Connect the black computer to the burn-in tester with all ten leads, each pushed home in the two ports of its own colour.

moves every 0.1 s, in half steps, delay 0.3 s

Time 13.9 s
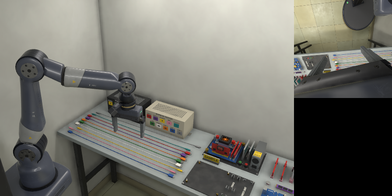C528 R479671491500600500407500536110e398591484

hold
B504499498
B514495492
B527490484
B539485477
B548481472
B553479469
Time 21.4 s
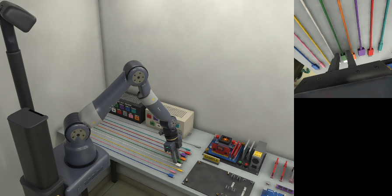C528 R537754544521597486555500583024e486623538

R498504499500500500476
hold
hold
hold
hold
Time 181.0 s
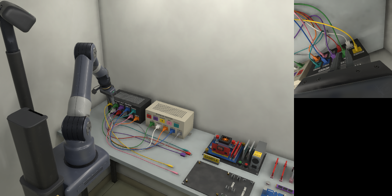C528 R442726649518597519427500568016e425612576

R579500430500526500500
R579498430498526499500
R581498431498526499500
R581498431500526500500
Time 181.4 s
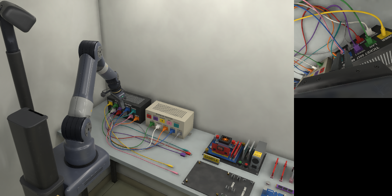C528 R462726633521597515444499583012e435607568

R581498431500524500500
R581498431498524499500
R581500431498526499500
R581500431500526500500
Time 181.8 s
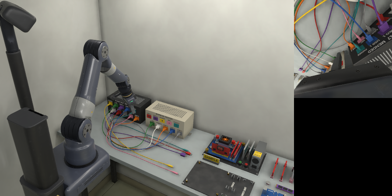C528 R480725618523597510461499592012e443605561

R579498430501526498500
R581498431499526497500
R580498433498526499500
R581500431500526500500
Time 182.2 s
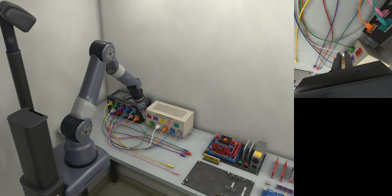C528 R496726605524597506477500597012e449605557

R579500430500526500500
R579498430498526499500
R581498431498526499500
R580498433500524500500
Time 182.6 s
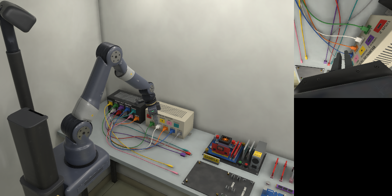C528 R514725591525597501497500600012e458606551

R578502432500524500500
R577506433499526497500
R572522437499526497500
R565538445500526500500
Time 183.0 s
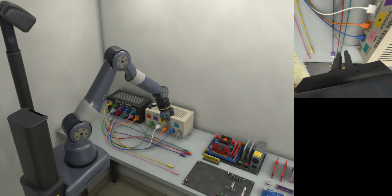C528 R532726576525597496517500599012e467609546

R548552460500526500500
R530556476498526499500
R515548488498526499500
R506536494501522498500
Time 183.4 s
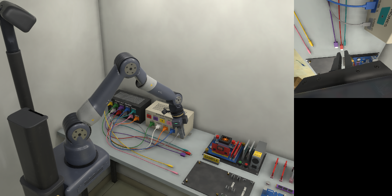C528 R550732561523597491538500592012e481619542

R502518497501514498500
R498504499
hold
hold
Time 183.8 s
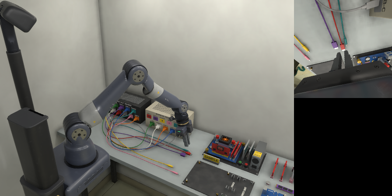C528 R553741559522597487553500585012e485625543

hold
hold
hold
R497498501
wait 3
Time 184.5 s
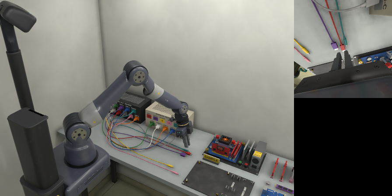C528 R553742559521597486555500584012e485625543

R511512490500500500508
R524524482
R529530478
R526528481
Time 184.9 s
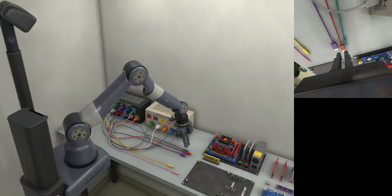C528 R553742559522597486554500584012e485625543

R516528487
R504526493
R498520499
R499516502
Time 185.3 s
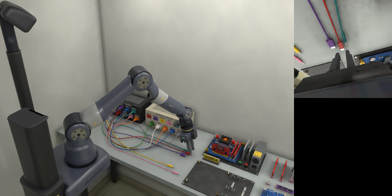C528 R559750555521597486555500584020e491632542

R499512502
R497506501
R492502502
R486500507
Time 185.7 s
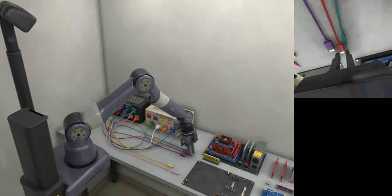C528 R560754555521597486554500584020e493635542

R485498509
R485498509
R485498509
R485498509
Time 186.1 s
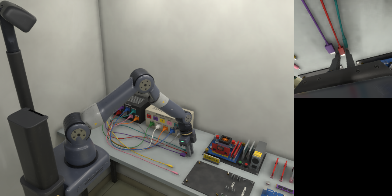C528 R557754556521597486555500584020e492634543

R490500505
R494502501
R498504499500502500500
R498502499
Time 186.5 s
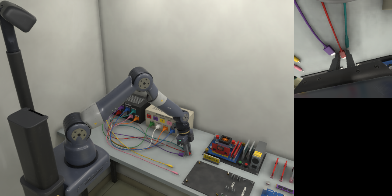C528 R555754558521597486554500584020e491633544

hold
R498502499500500500480
hold
hold
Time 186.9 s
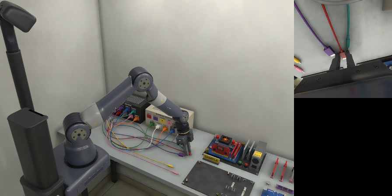C528 R555754558522597486555500583020e491634545

hold
hold
hold
R498488499
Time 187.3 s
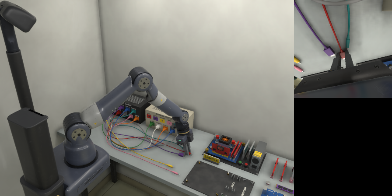C528 R555754558522597486555500584015e491633545

R498472499500498500500
R498450499500484500500
R496436499500470500500
R487426508500464500500
R477426521500462500500
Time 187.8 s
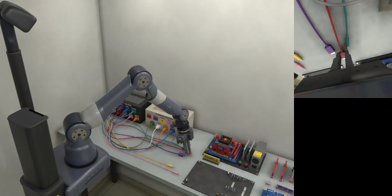C528 R555749558522597487551500586015e489629544

R461442537500462500500
R449462548500462500500
R442480555500462500500
R439492556500464500500
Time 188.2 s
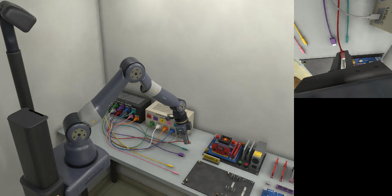C528 R551735562525597493528500596015e482620542

R437498559499464502500
R437498559502462501500
R437500559502462501500
R438500558500462500500
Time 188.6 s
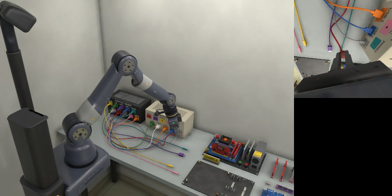C528 R537731575526597500496501600015e472613546

R439500560500464500500
R437498559502464501500
R438498558502462501500
R438500558500462500500
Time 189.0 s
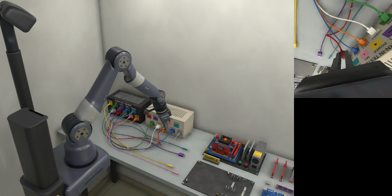C528 R524732587525597507471501596015e467610549

R438500558500464500500
R440498559501464503500
R441498557501462503500
R445500555500462500500
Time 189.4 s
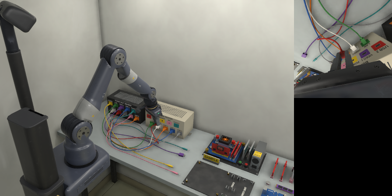C528 R509732601522597514443501582015e459609555

R457506548500462500500
R473510542502466501500
R490512527502478501500
R500510514
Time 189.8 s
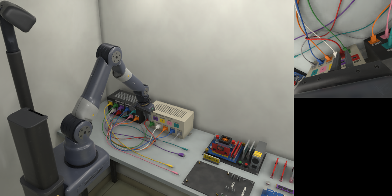C528 R498732612517597519424501565015e455609559

R502506504
R500502500
hold
hold
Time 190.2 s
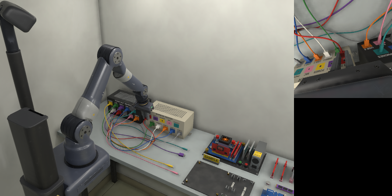C528 R496735618514597521416500554015e456612563

hold
R501498498
R502498497
hold
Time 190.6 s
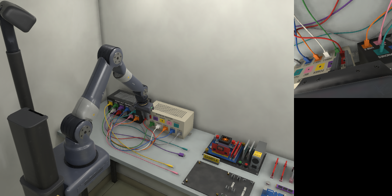C528 R496735618514597521416500554015e456612563

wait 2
R500498500
R501498503
R502498504
R504498505
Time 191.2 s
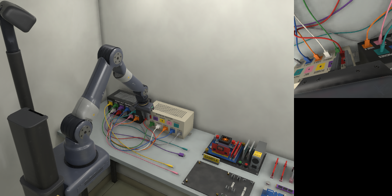C528 R497735617514597521416500554015e456612563

R506500509
R508500510
R508500513
R513500516
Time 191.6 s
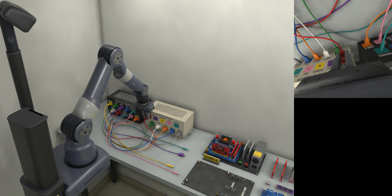C528 R497734619514597521416500554015e456612564

R514500519
R516500520
R513500516
R512500515
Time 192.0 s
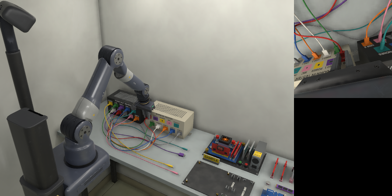C528 R498734620513597520416500554015e457614565

R508500510
R503500502
R501500498
R499500494
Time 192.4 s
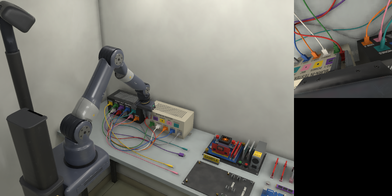C528 R498734621513597520416500554015e457614565

hold
hold
R499500494500500500512
hold
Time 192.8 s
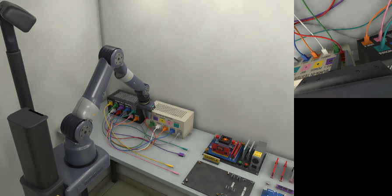C528 R498734621514597522416500554015e457613564

hold
hold
R498496499
R496484495
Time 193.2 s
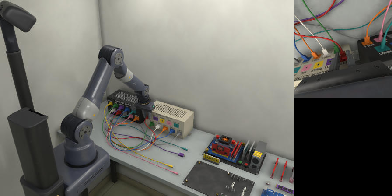C528 R498735620514597522416500554027e457613564

R497470486500504500500
R505460470500516500500
R517458456500530500500
R530472443500536500500
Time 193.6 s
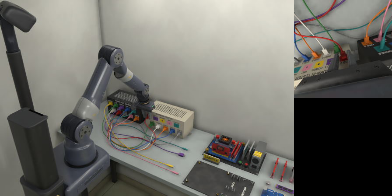C528 R498733620514597522416500554027e456612563

R542490436500536500500
R551498433500538500500
R551498433500538500500
R549500432500536500500
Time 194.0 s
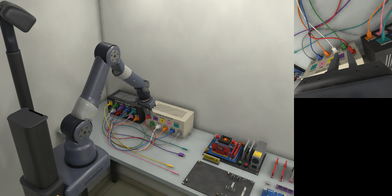C528 R502726611518597519428500569027e454607557

R548500434498536499500
R550500435498538499500
R550498435500538500500
R548498434500536500500
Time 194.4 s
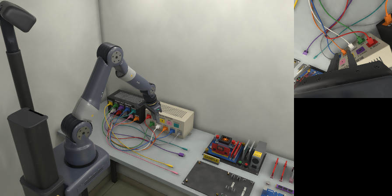C528 R513726597522597514450499586027e458606551

R548500434498536499500
R548500434498538499500
R550498435501536498500
R550502435500536500500
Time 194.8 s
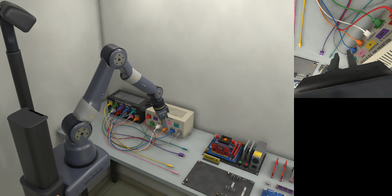C528 R524726583525597507476500597027e463606546

R550510435500538500500
R546524441498536499500
R541536445498536499500
R533548460500536500500
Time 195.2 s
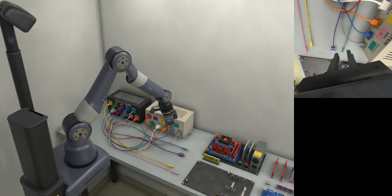C528 R536726567525597498508500600027e470609540

R524554475501538498500
R513548487499538497500
R506536494498534499500
R501520496500520500500
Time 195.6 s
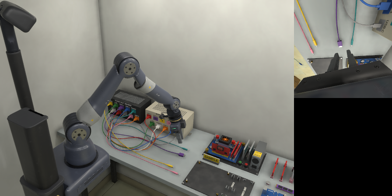C528 R545735557524597491535500594027e479617540

hold
R498498499
R499498502500500500500
hold
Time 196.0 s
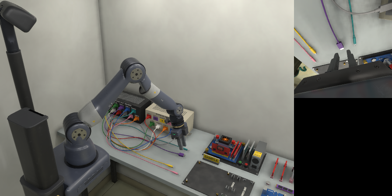C528 R547742555522597486553500585027e483621542

R496502499500498500500
R489522498500486500500
R482544498500474500500
R487544498500480500500
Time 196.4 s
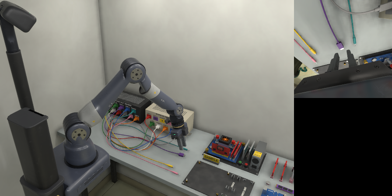C528 R547742556522597486553500585027e483621542

R496530499
R498522499
R498518499
R500514500
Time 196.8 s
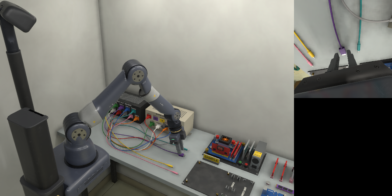C528 R544749555523597489542500591027e485624542

R500510500
R498504499
R498502499500500500473
hold
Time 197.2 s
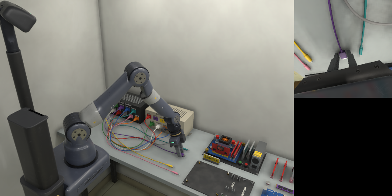C528 R544754555524597489541500591027e487627543

hold
hold
hold
hold
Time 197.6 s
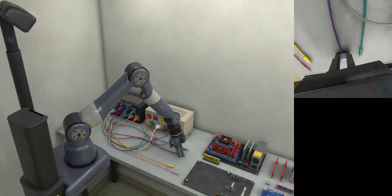C528 R544754556524597489541500591020e487627543

R497488498
R497472498500498500500
R498450499500484500500
R496436502500470500500
R491430511500464500500
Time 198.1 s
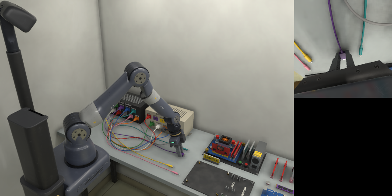C528 R544752555524597490541500591019e486625543

R484432521500464500500
R473444535500462500500
R464460548500462500500
R458478556500464500500
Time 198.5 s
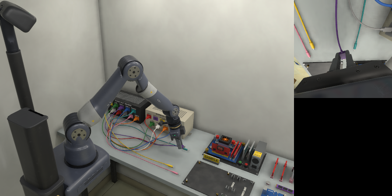C528 R543739557526597495520500598019e480618540

R456492560500464500500
R453498560499462502500
R453498560502464501500
R455500561502464501500
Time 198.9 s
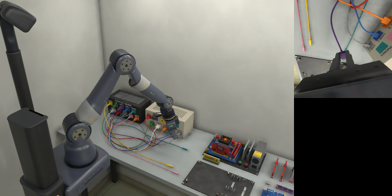C528 R534732570526596503488500599019e470610542

R455500561500462500500
R453500560500462500500
R453498560502464501500
R455498561502464501500
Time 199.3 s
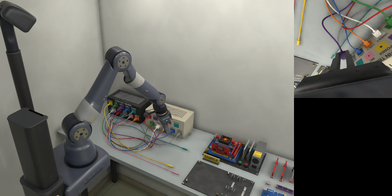C528 R525732581524597509465500593019e467609546

R455498561500462500500
R455500561500462500500
R457500558502464501500
R466504552502464501500
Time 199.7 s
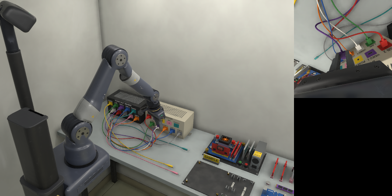C528 R515732595521597515440500580019e463609551

R480510542500466500500
R493514529500478500500
R502512516
R504506505
